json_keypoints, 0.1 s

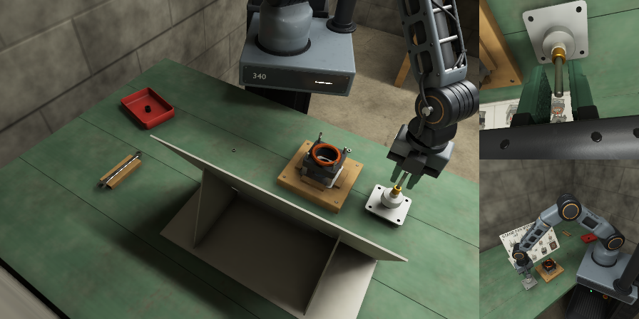R 470 287 920, 0 0 -100, 41 91 0, 22. Base. Camera 967 16 1465, -66 -10 -74, -16 99 1
{"arm": {"points": [469.4, 287.0, 1040.4, 461.1, 268.4, 920.3, 478.2, 306.2, 920.4]}, "base": [0.0, 0.0, 0.000]}

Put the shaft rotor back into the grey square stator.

{"arm": {"points": [468.9, 287.0, 1040.9, 465.2, 278.2, 920.9, 473.4, 296.4, 921.0]}}
